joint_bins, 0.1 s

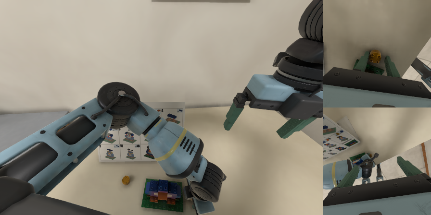R joints 123 39 -63 116 -70 116 -97, 397 -171 359, 0 0 -100, 0 -100 0, 110. L joints 119 -10 -119 103 86 -60 43, 310 -87 18, 0 0 -100, -94 -34 0, 45. Torso joints 408. Base. Camera 196 16 563, 74 14 -65, 19 -98 0

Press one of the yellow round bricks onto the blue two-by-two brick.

128 128 128 128 128 128 128 255 128 128 128 128 128 128 128 48 128 128 128 128
